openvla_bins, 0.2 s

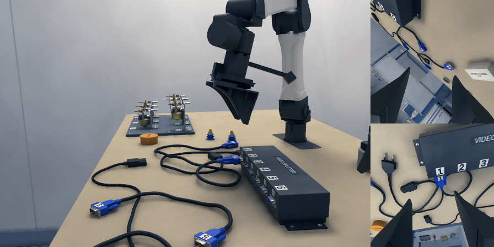R 136 -16 840, -21 97 13, 10 15 -98, 75. L 230 81 408, -72 55 43, 9 69 -72, 75. Camera 283, -2 -98 -20

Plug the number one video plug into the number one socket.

135 117 135 118 126 137 255 128 128 128 128 128 128 255
